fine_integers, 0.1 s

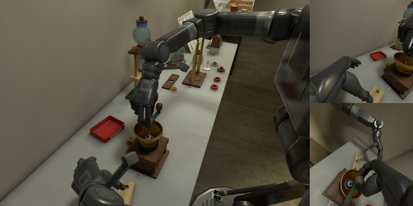R 457 50 211, 0 -1 -100, 8 100 -1, 20, tips 14 29 124, 24 64 126, 6 64 125, -10 40 60, -21 40 55. L 518 253 162, -5 -56 -83, -92 34 -17, 96, tips 15 12 123, 21 -106 124, 4 -106 125, -13 -107 122, -28 -104 102. Base. Camera 311 547 650, 20 -79 -58, -97 -26 2
45717,4956,21091,-1301,-31359,83,2019,1447,2879,12408,2449,6371,12571,641,6426,12494,-970,4034,6027,-2091,4001,5467,51827,25311,16208,14795,-22497,6494,9600,1504,1196,12309,2112,-10565,12424,396,-10618,12530,-1256,-10691,12154,-2815,-10436,10223,0,0,0

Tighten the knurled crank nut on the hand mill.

45692,4989,20978,-6321,-30726,95,559,1716,4119,12092,2246,5582,12272,620,5950,12350,-973,4038,5810,-2082,4004,5319,51836,25317,16226,14802,-22514,6489,9600,1501,1194,12310,2112,-10562,12425,396,-10616,12531,-1257,-10691,12154,-2816,-10435,10224,-5,6,-1
